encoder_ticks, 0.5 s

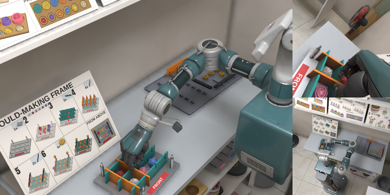R joints 89 7 -97 103 79 -43 9, 381 254 88, 5 8 -100, -1 100 8, 7, tips 15 31 125, 15 62 125, 7 44 74, -10 40 66, -21 39 59. Torso joints 669. Base. Camera -220 868 1034, 53 -59 -61, -75 -66 -1
3061,2123,950,3216,2943,1562,2149,7,15,31,125,15,62,125,7,44,74,-10,40,66,-21,39,59,669,0,0,2048

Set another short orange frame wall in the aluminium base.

3107,2271,961,3306,2931,1534,2239,7,15,31,125,15,63,125,6,43,74,-10,40,66,-21,39,59,671,0,0,2048
